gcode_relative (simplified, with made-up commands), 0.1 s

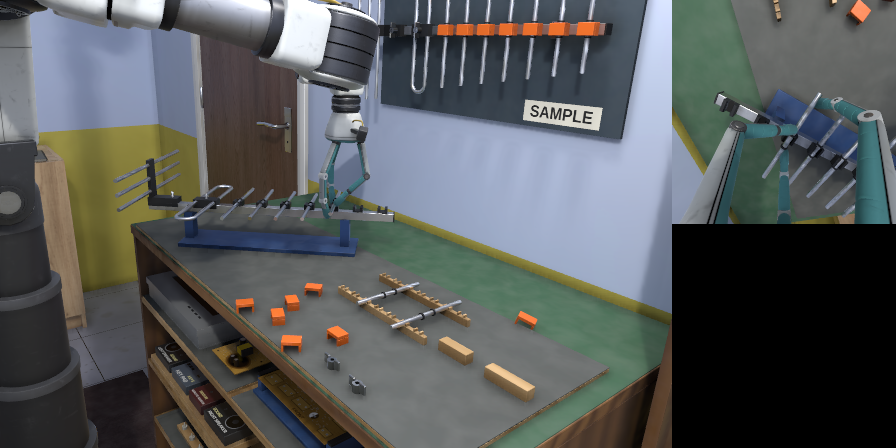R 630 -19 115, 0 0 -100, -71 70 0, 73, tips 0 16 188, 49 28 200, -48 28 200. Base. Camera -85 -903 453, 59 75 -32, 79 -61 2

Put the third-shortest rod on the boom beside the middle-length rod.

G91 G1 X0.0 Y0.6 Z-3.1 A0.0 B0.0 C0.0 S58.7
